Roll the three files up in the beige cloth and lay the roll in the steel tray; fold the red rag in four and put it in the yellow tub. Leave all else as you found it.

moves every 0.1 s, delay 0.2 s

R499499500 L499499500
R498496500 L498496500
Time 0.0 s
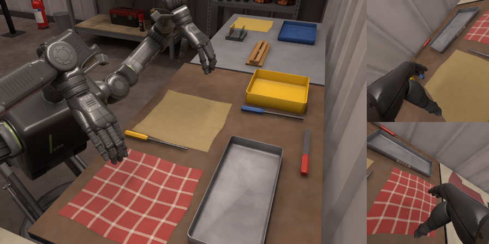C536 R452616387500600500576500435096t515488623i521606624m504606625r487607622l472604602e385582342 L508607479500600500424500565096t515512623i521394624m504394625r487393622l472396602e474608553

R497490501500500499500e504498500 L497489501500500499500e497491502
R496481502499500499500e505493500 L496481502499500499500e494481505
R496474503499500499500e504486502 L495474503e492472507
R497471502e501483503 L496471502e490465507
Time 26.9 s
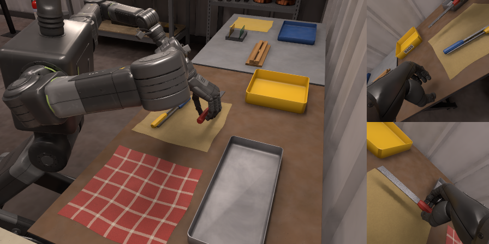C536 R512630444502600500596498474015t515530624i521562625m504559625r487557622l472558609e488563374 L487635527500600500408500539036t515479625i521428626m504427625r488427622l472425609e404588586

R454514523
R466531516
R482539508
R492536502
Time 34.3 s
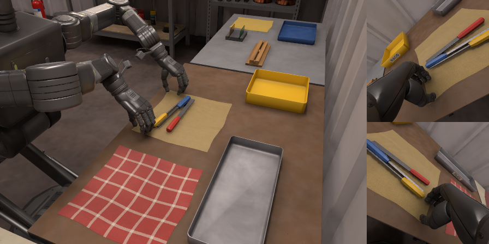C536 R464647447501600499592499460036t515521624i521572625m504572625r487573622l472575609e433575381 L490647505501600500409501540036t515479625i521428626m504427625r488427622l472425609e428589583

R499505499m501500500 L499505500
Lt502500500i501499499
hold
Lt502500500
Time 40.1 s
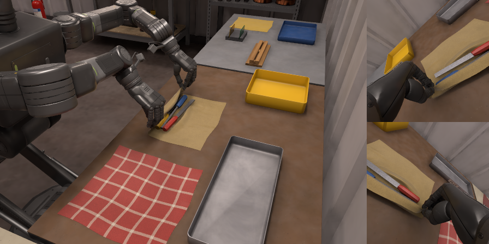C536 R478639441500600500592500460000t515536623i521548625m504546625r487547622l472549610e431573377 L504639498500600500409500541000t516466624i522453624m506455625r487453621l472451609e441589576

R507506496t502519493i499492496m501500498r500505501l499505500 L507507496t501479493i498506497m498500498r499494501l499495500
R502500498t501502498i500509501m500514501r500510500l499514501 L501500498t500496499i499491501m498487501r499486501l499485501
Rt500489501i500518501m500518501r499518500l500521501 L499497500t499509501i500483501m499480501r500484501l500478501
R500498499t500485501i499518500m500521501r500514500l501515500 L500497499t500513501i500482501m499482501r500484500l501484500
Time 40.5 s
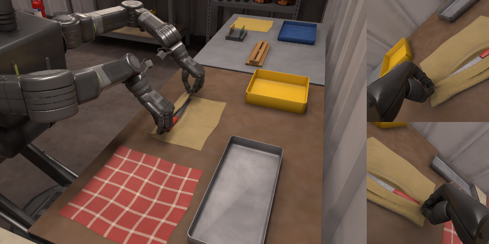C536 R483642439500600500592500460000t515538623i522551625m504550624r487552622l471555610e431574377 L508642496500600500409500541000t515463624i521450625m505451625r487447622l471446610e445589573

R507499496i500514500m500512500r501508500l501506499 L508498496t500513501i500485500m500488500r501489499l501493499
R516498492t500495501i500506500r501506500l501504499 L516498492t500505500m500494500l501497499
R520498490i500502500 L520498490i500498500m500497500
R519498490 L518498490
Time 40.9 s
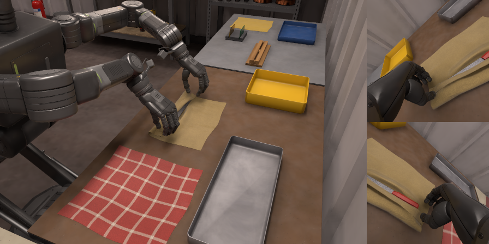C536 R486641437500600500592500460030t515524624i521569626m504569625r488566622l472569610e431575376 L512641494500600500409500540029t515476625i521431626m504432625r487431621l472430610e447590571

R511498494 L511497494
hold
R499498500 L499498500
hold
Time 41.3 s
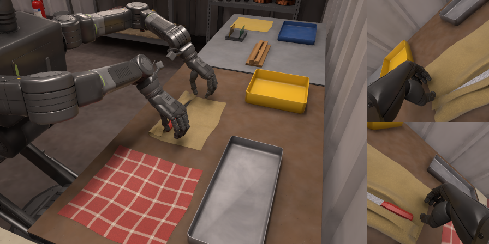C536 R492641435500600500592500460030t515524625i521569626m504569625r488569622l472572610e431575376 L517641492500600500409500541030t515476625i521431626m504431626r488430621l473428609e451590568

hold
R492498503498500495500t500497500i500503500m500503500r500503500l500503500 L495497503498500495500t500503500i500497500m500497500r500497500l500497500
R484496506496500490500 L489496507496500490500
R476494511494500485500 L482494512494500485500
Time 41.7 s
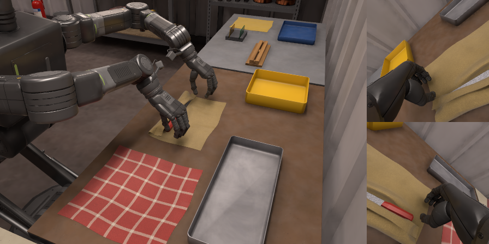C536 R491641435502600499591498460031t515524625i521570626m504570625r488570622l472573610e431575376 L517641492502600499409502541031t515476625i521430626m504430626r488429621l473428609e450590569

R474494512493500483500 L480494513493500483500
R475496512492500483500e506505517 L481495512492500483500
R478499510493500484500e507516515 L483499510493500484500
R484505507495500489500e507525511 L488505506495500489500
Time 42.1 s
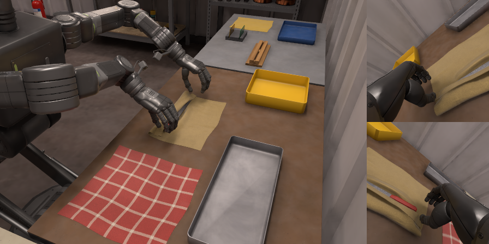C536 R483639440524596489588474461036t515522625i521572626m504572625r487572622l472575610e432573381 L511639497524597490412526539035t515478625i521428626m504428626r488427621l472425609e436590578

R492510503497500494500e505527506 L493510503498500494500
R499514499e502529500 L499513500499500498500
R504513497e500526497 L504512498
R507508496e499517496 L507508496
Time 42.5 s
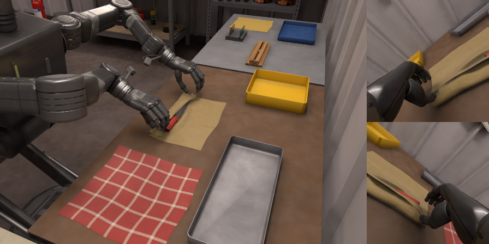C536 R479642441534593485585462463036t515521625i521572626m504572625r487572622l472575610e434583383 L508642499534593485415537537036t515479625i521428626m504428626r488427621l472425609e431590581

R508503495 L508503495
L506498497
R501499498
hold
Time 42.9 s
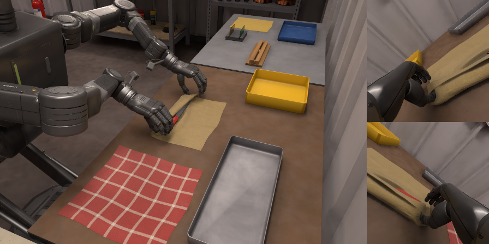C536 R482645440534593485585463463036t515521625i521572626m504572625r487572622l472575610e434587381 L511645497534593485415537537035t515478624i521428626m504428626r488427621l472425609e434591580

hold
L499499499
hold
R502499499 L501499498
R506498498 L505498497
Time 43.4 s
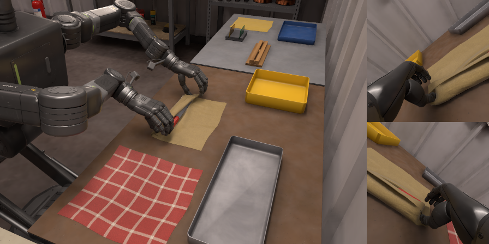C536 R482645440534593485585463463036t515521625i521572626m504572625r487572622l472575610e433587381 L511645497534593485415537537035t515478624i521428626m504428626r488427621l472425609e434591580

R509496497 L508496496
R509494497 L508494495
R509492498 L507492494
R508490499 L507491493
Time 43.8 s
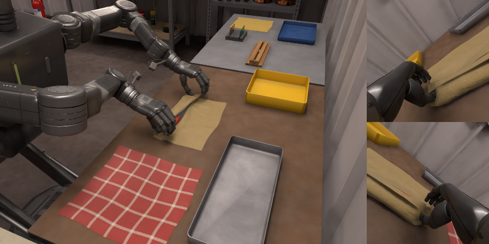C536 R484644439534593485585463463036t515521625i521572626m504572625r487572622l472575610e433587381 L513644496534593485415537537036t515478624i521428626m504428626r488427621l472425609e436591579

R510490498501500500500 L508490493
R512491497502500502500 L509491493501500501500
R514493494502500504500 L511492492502500504500
R515495492502500505500 L513493492503500506500
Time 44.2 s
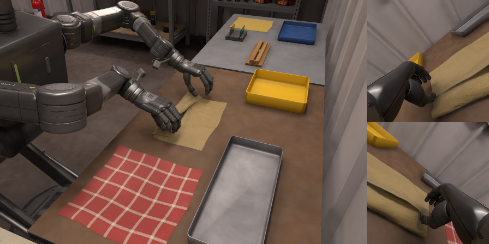C536 R489641439533593485585463463036t515521625i521572626m504572625r487572622l472575610e433584380 L517641494534593485415537538036t515479624i521428626m504428626r488427621l472425609e440592576

R516496490503500506500 L514495491503500507500e518496487
R517497489504500507500 L515496492503500507500e519496485
R512498491503500506500 L511497494503500505500e514496489
L505498497
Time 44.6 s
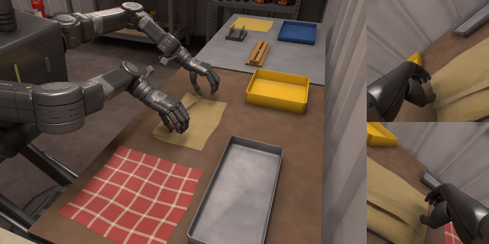C536 R495639436527596488587470462036t515521625i521572626m504572625r487572622l472575610e433583378 L522640491527596488413529539036t515479624i521428626m504428626r488427621l472425609e445591572

hold
L498498500500500500500
R499498500
L499499499
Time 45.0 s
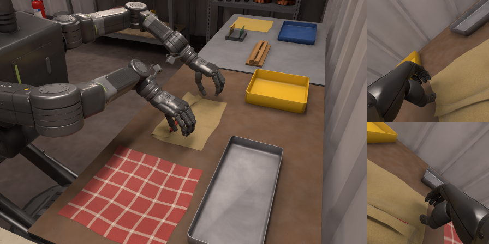C536 R498639434522597491589476461036t515521625i521572626m504572625r487572622l472575610e432583377 L525639490522597491411524539036t515479624i521428626m504428626r488427621l472425609e449590569

R500498498 L500498499500500501500
R503493497502500504500 L502493498502500504500
R508488494504500509500 L507488496504500508500
R519490488506500513500 L516490490506500512500
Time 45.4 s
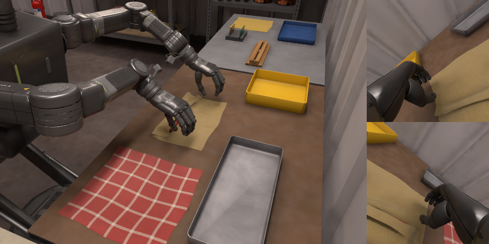C536 R498639434522597490589476461036t515521625i521572626m504572625r487572622l472575610e432583377 L525639490521597491411523539036t515479624i521428626m504428626r488427621l472425609e449590569

R526496484506500514500 L522496486506500514500
R523504486505500511500 L519503487505500512500
R514508492503500507500 L511506492503500507500
R504505497 L503504497
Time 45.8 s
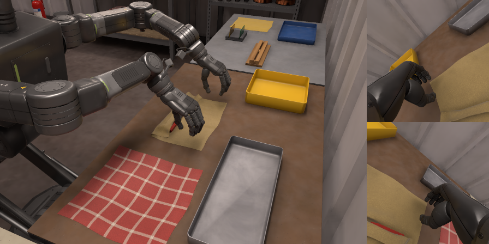C536 R504636430506600497591493460036t515521625i521572626m504572625r487572622l472575610e432582377 L530637487507600497409507540036t515479624i521428626m504428626r488427621l472425609e457588561

hold
R498499499 L499499500500500500500
hold
hold
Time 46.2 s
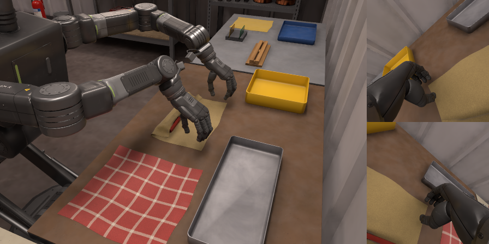C536 R508639429500600500592500460036t515521625i521572626m504572625r487572622l472575610e433584378 L533639485500600500409500541036t515479624i521428626m504428626r488427621l472425609e461588556

R499501499 L499500499
R500509498 L498509499
R500519497 L498519499500500499500
R501523497 L499523499
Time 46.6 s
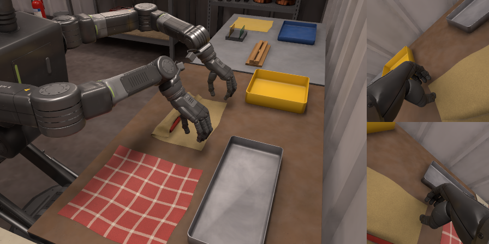C536 R508640428500600500592500460036t515521625i521572626m504572625r487572622l472575610e432584378 L533639485500600500409500541036t515479624i521428626m504428626r488427621l472425609e461588556

R500520498 L500520499
R499512499 L499511499
hold
Lm500499500
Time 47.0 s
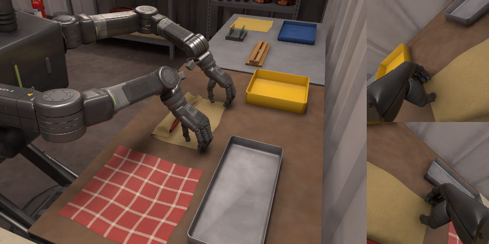C536 R509647427500600500591500460036t515521625i521572625m504572625r487572622l472575610e433588378 L534647484500600500409501541035t515479624i521428626m504428625r488427621l472425609e461591556

Li500500499
hold
Rt500506500i500495500m500495500r500494500l500496500 Lt500495500i500506500m500505500r500504500l500504500
Li500504500
Ri500494500m500495500r500494500l500496500 Li500504500m500505500r500504500l500504500
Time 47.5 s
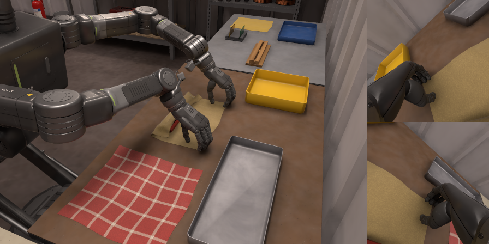C536 R509647427501600500591499460035t515521625i521572626m504571625r487571622l472574610e433588378 L533647484501600500409501541034t514478624i521429625m504429625r488428621l472426609e461591555

Rt500506500i500494500m500495500r500494500l500495500 Lt501495500i500505500m500505500r500504500l500505500
Rt500506500i500494500m500495500r500494500l500495500 Lt501495500m500505500r500504500l500505500
Rt500506500i500494500m500495500r500494500l500495500 Lt501495500i500505500m500505500r500504500l500505500
Rt500507499i500494500m500495500r500494500l500494500 Lt501494500i500505500m500505500r500504500l500506500
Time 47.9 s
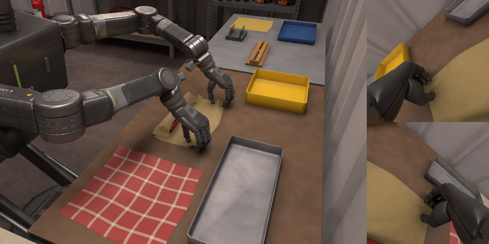C536 R509647428500600500592500460023t515526625i521565626m504564625r487563622l472567610e433588378 L533647484501600500409501541024t514474625i521435625m504436625r488434621l472433610e461591555

Rt501508499i500494500m500495500r500494500l500494500 Lt501494500i500505500m500505500r500504500l500506500
Rt501507499i500494499m500495500r500494500l500494500 Lt500494500i500505500m500505500r500504500l500506500
Rt500505500i500493500m500495500r500494500l500494500 Lt500493499i500506500m500505500r500504500l500506500
Rt500504500m500495500r500494500l500494500 L499504500t500492499i500506500m500505500r500504500l500506500
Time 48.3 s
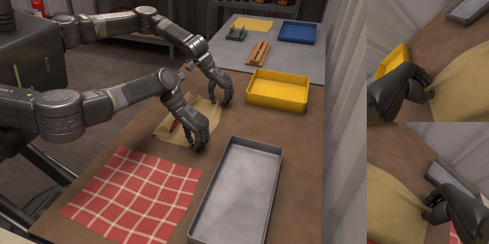C536 R509647427501600500591499460010t515533624i521558626m504558625r487555622l472560610e433588378 L533647484500600500409501541014t515471625i521441626m504442625r488439621l472440610e461591555

Rt500505500i500495500m500495500r500494499l501494500 Lt501493499i500506500m500505500r500504500l500506500
Rt500506500i500493499m500495500l501494500 Lt501494500i500506500m500505500r500504500l501506500
Rt500506500i500494499m500495500l500494499 Lt500495500i500506499m500505500r500504500l501506500
Rt500502500i500495499m500495500r500499500 Lt500494500i500506498m500505500r500504500
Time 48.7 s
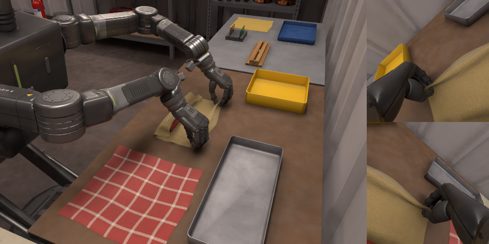C536 R509647427501600500591499460000t515537625i521551626m504552625r487548621l472553610e433588378 L534647484501600500409501541002t515465625i521448626m504448625r488444621l472447610e461591555

Rt501510497i499494498m500497499 Lt500496499i500503499m500502499r500505500
Rt502522492i498488495m501494497 Lt501485495i499509497m500504498r500507500
Rt504533485i498482492m501492495 Lt503474489i498516493m500507496
Rt504535483i498481491m501491495 Lt504466484i498520491m501509495
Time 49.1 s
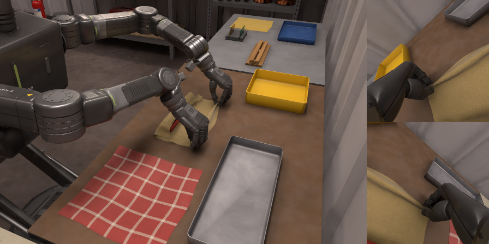C536 R509647427500600500592500460000t515537625i520551626m504549625r487547621l472549609e433588378 L533647484501600500409501541000t515463625i521449626m504450626r487450622l473451610e461591555

Ri499480491
hold
hold
R499503498 L499502501
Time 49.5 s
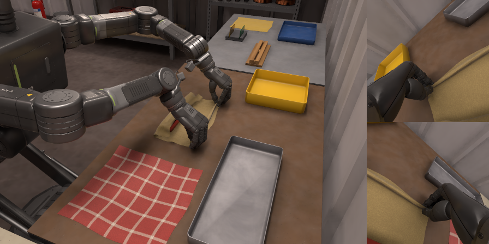C536 R509647428500600500592500460000t515539625i522550626m503548624r487547621l472549609e433588378 L533647484501600500409501541000t514461624i522451625m505450625r488453621l473452610e461591555

R499497498 L499496501
R499490498 L500489501e499493502
R499484499 L500483501
R498481499 L498481500
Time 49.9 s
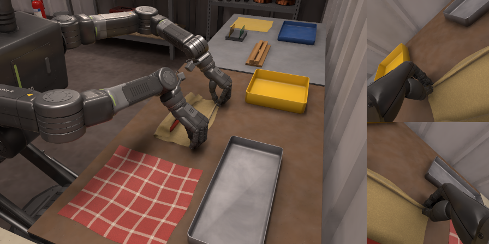C536 R509647427500600500592500460000t515539625i521550626m503547624r487547621l472549609e433588378 L533647484500600500409500541000t514461624i522450625m505450625r488453621l473452610e461591555

R497487499 L497487500
hold
L500499500
hold
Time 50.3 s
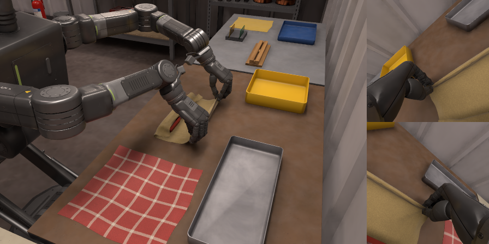C536 R508642427500600500592500460000t515539625i521550626m503547624r487547621l472549609e433585378 L533641484501600500409501541000t514461624i522451625m505450625r488453621l473452610e461589556

R499499499
hold
hold
hold
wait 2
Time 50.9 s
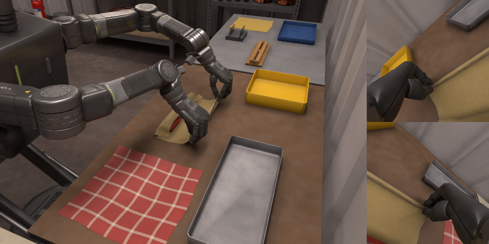C536 R509642427500600500591500460000t515539625i521550626m503547624r487547621l472549609e433585378 L533642484501600500409501541000t514461624i522451625m505450625r488453621l473452610e461589556

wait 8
R490492504 L489491503
R479485509 L479484507
R469481513 L469481511
R464484516 L463484513
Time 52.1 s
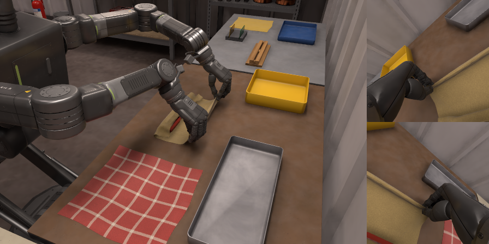C536 R505639429500600500591500460000t515539625i521550626m503547624r487547621l472549609e432583377 L530639486501600500409501541000t514461624i522451625m505450625r488453621l473452610e459588559

R461490517 L461490515
R460497517 L461496516
R461503515e500504500 L462504515
R465507514 L465508513500500501500
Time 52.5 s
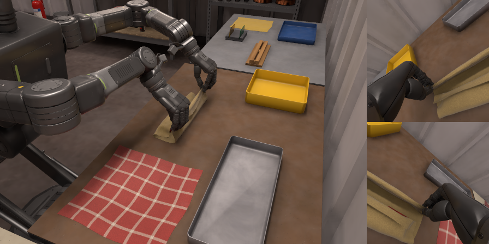C536 R491635436501600500591499460000t515539625i521550626m503547624r487547621l472549609e431580375 L515635492501600500409501541000t514461624i522451625m505450625r488453621l473452610e450587569

R469513513 L469512511
R472517511 L473516510
R478518508 L479517508
R484516506t504533484i498481491m501494496l500501501 L484515506t505469485l500499500
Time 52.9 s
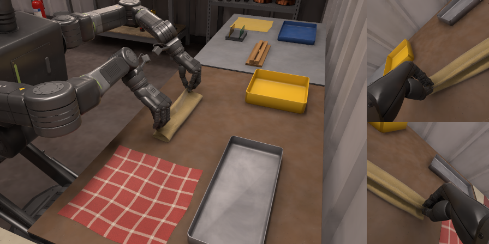C536 R478640442501600500591499460000t515539625i521550626m503547624r487547621l472549609e432583376 L503640497501600500409501540000t514461624i522451625m505450625r488453621l473452610e441588576

R491508503t502519492i499495498m500505500r499510502l496509503 L491508503t503483493i499504498m499498499r499490502l497492502
R496501501t500488500i500518502m500524503r498523503l497524503 L496502501t501512501i500481503m499479502r499476503l496474503
Rt500469501i501537501m500535503r499539501l501535500 Lt501533501i501462501m499468501r497460501l500465500
R498498500t501464501i500535499m501534500r500528499l502528498 L498498500t501538501i499464499m500467499r500472499l502470497
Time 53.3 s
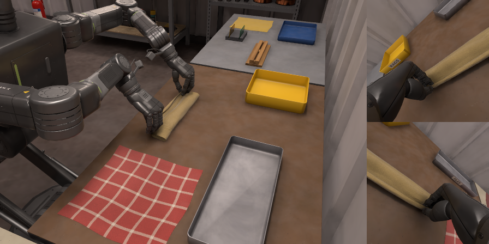C536 R474644443500600500591500460000t515540624i521555627m503556625r486557623l468559612e432585377 L499644499500600500409500541000t514460623i522446626m504444626r487442623l469441612e438589578

R492497502t500474499i500521498m501520498r502514498l502516497 L492497502t500525499i499478497r502485498l503483496
R486495505t500489498i500507498r502508498l502508497 L486494505i499491498r502493498l502491497
R488485505i500502499 L487484504i500498499
R496476501t500499500r500504499 L496476501l501499500
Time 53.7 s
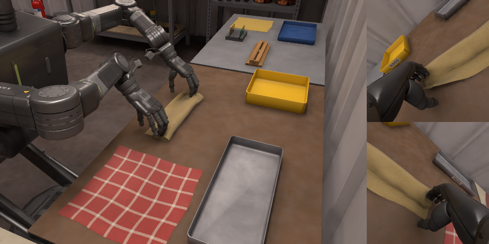C536 R472643444500600500591500460069t515505624i521588626m504589625r487586622l471586610e432585377 L496643500500600500409500541069t515495624i521411625m504411625r487413622l472410609e435589579

R514479491 L516479493
R529489483 L531488488l499500500
R532496482 L534496487t500499500l500499500e526496484
R526499486 L527498490l500499500e519497487
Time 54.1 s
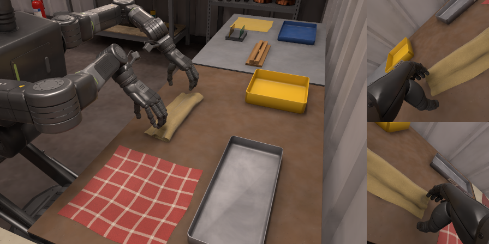C536 R476636442500600500591500460070t515504624i521589625m504589625r487590621l473588610e431581376 L501636499500600500409500541071t515496624i521411625m504411625r487410622l473409609e439588577

R512499493 L514498494
R503498497 L503498498
R498499500
hold
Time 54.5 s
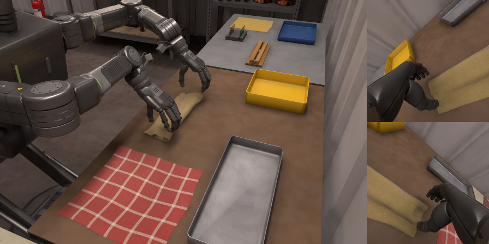C536 R483636438500600500591500460070t515504624i521589625m504589625r487590621l473588610e431581374 L509636496500600500409500541070t515496624i521411625m504411625r487410622l473409609e444587573

hold
R497507502500504500500 L504507499500503500500
R495515504500506500500 L507515498500506499500
R495520504500505500500 L506520499500506499500
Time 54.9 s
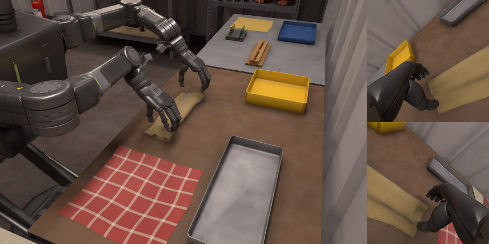C536 R483637439500600500591500458070t515504624i521589625m504589625r487590621l473588610e431581375 L509637496500600500409500542070t515496624i521411625m504411625r487410622l473409609e444587573

R498520501500503499500 L503519499
R498519500 L500518499
R498517500 L498517499
R499509500 L499510499
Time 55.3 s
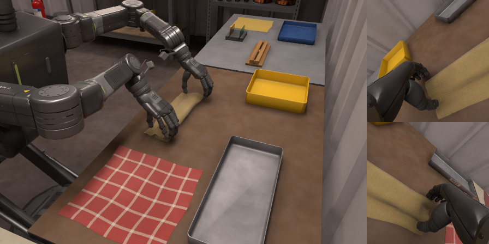C536 R482646440500600500589499454070t515504624i521589625m504589625r487590621l473588610e432586377 L511645495501600500412501547070t515496624i521411625m504411625r487410622l473409609e445589572

R499503500
L499502500
Lt501500500
Rt501501500
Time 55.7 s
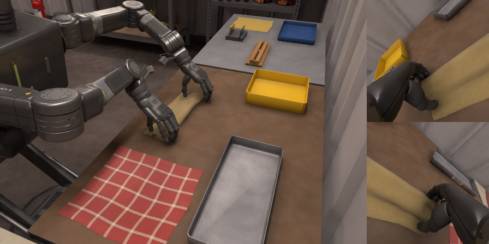C536 R482648440501600500589499454070t515504624i521589625m504589625r487590621l473588610e432587377 L511648495501600500412501547070t514496624i521411625m504411625r487410622l473409609e446590572

Rt501506500i500494500m500495500r500495500l500498500 Lt501494500i500507500m500505500r500505500l500505500
Rl500498500 Ll500505500
Ri500494500r500495500l499499499 Lt501493500i500506500m500505500r500505500l500503500
Rt500506500i500495500m500495500r500495500l499502498 Lt501493501i500506501m500505501r500505500l499498499
Rt500506500i500495500m500495500r500495500 Lm500505501r500505500l499497498
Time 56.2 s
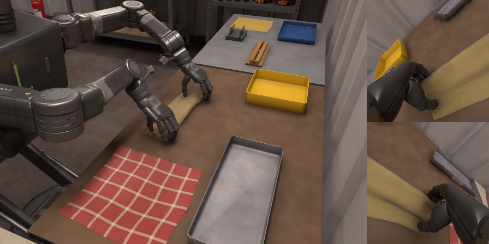C536 R481648440500600500589500454064t515505624i521583625m504586625r487585621l474582611e432587378 L511648495501600500412501547063t514494624i521417625m504415625r487415622l474417611e446590572

Rt501506500i500495500m500495500r500495500 Lt501494500i500505500m500505500r500505500l499496498
Rt501507500i500495500m500495500r500495500l500497499 Li500505500m500505500r500505500l499492498
Ri500495500m500495500r500495500l500494500 Lt501495500i500506500m500505500r500505500
Rt501506500i500495500m500495500r500495500l500494500 Lt500494500m500505500r500505500
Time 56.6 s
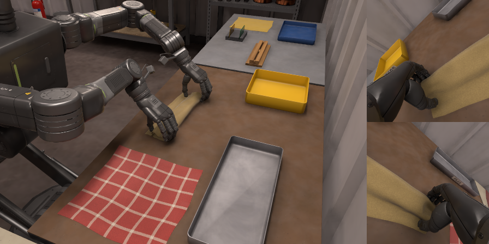C536 R482648440501600500589500454057t514508624i521579625m504581625r487580621l473585609e432587378 L511647495501600500411501547056t514492624i521422626m504420625r487420622l474417611e446590572

Rt500506500i500495500m500495500r500495500l500494500 Lt500494501i500506500m500505500r500505500
Rt500506500i500495500m500495500r500495500l500494500 Li500507500m500505500r500505500
Rt500506500i500495500m500496500r500495500l500494500 Lt501494500i500507500m500505500r500505500
Rt501506500i500495500m500496500r500495500l500494500 Li500507500m500505500r500505500
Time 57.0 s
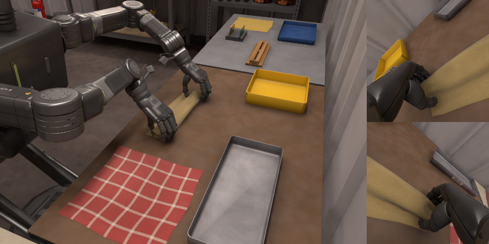C536 R482648440501600500589499454047t514512624i521574625m504574625r487572621l473575609e432587377 L511647495501600500411501547046t514489625i521428626m504427625r487428622l472410609e446590572

Ri500495500m500496500r500495500l500495500 Li500507500m500505500r500505500
Rt501506501i500494500m500496501r500495500l500495500 Lt500494500i500508499m500505500r500505500
Ri500494499m500495500r500495500l500495500 Lt500494500i500509499m500505500r500505500
Rt500506500i500493500m500495500r500495500l500495500 Li500508499m500505500r500505500
